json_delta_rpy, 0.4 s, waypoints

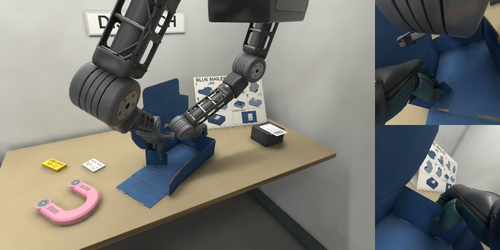R 266 -123 57, 11 -38 -92, 1 -93 38, 15, tips 15 32 124, 24 62 125, 6 62 125, -10 40 63. L 315 79 47, 1 0 -100, -53 85 -1, 0, tips 17 -41 124, 17 -52 125, 6 -45 63, -10 -43 56. Base. Camera -262 647 577, 55 -72 -43, -79 -61 0

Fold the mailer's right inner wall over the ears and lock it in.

{"right": {"position": {"x": -1.0, "y": -4.0, "z": -2.0}, "rotation": {"roll": 0.0, "pitch": -0.1, "yaw": 0.0}, "grip": 0.00, "thumb": {"thumb_x": 1.4, "thumb_y": 20.0, "thumb_z": -6.4}, "index": {"index_x": -1.6, "index_y": -11.3, "index_z": -3.3}, "middle": {"middle_x": -0.7, "middle_y": -9.9, "middle_z": -3.9}, "ring": {"ring_x": 0.0, "ring_y": 1.9, "ring_z": -6.0}}, "left": {"position": {"x": -3.8, "y": 4.0, "z": -12.0}, "rotation": {"roll": 0.7, "pitch": 0.3, "yaw": 0.0}, "thumb": {"thumb_x": 0.3, "thumb_y": -20.8, "thumb_z": -8.9}, "index": {"index_x": 3.5, "index_y": 19.5, "index_z": -9.2}, "middle": {"middle_x": 0.0, "middle_y": 0.0, "middle_z": -0.1}, "ring": {"ring_x": 0.0, "ring_y": -0.1, "ring_z": 0.0}}, "base": {"forward": 0.0, "left": -0.1, "turn_left": 0.0}}
